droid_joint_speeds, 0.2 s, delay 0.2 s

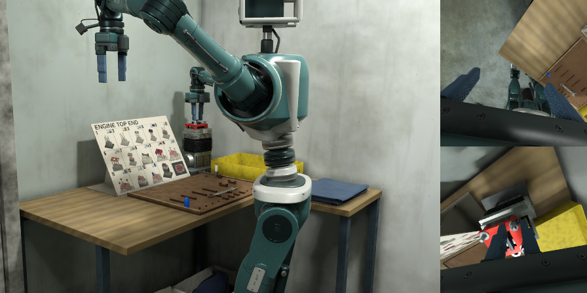R joints 71 65 -44 41 -117 101 12, 438 -668 1069, 1 0 -100, -68 -74 0, 24. L joints 141 43 -118 94 126 -97 44, 430 231 1283, 0 0 -100, 0 -100 0, 110. Torso joints 484. Base. Camera -165 1453 1330, 22 -96 -18, -97 -23 2

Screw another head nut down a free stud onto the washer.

[0.07, 0.01, -0.15, -0.01, 0.09, -0.03, -1.96, 0.78, 0.00, 0.00, 0.00, 0.00, 0.00, 0.00, 0.00, 0.00, 0.000, 0.000, 0.000, 0.00]
